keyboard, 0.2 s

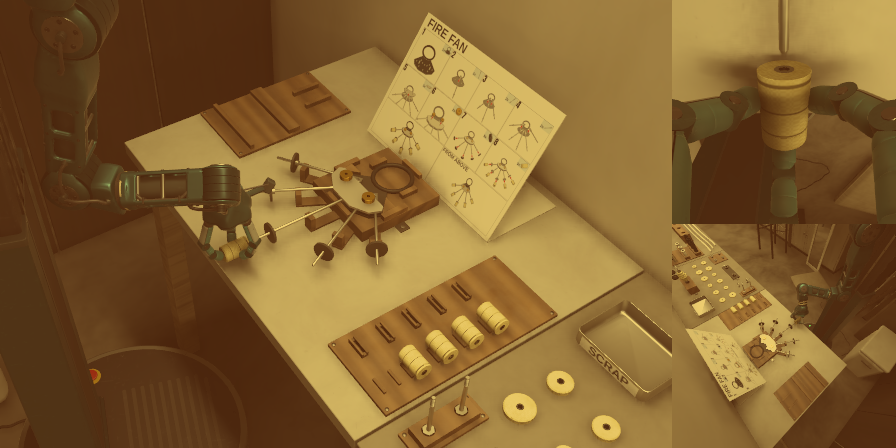R -185 1279 1187, 0 100 0, 7 0 -100, 35, tips 0 -26 152, 22 13 152, -23 13 152. Base. Camera 1324, 1 71 70, 100 -1 0

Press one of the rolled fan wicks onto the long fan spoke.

> d4 r1 w3 x15
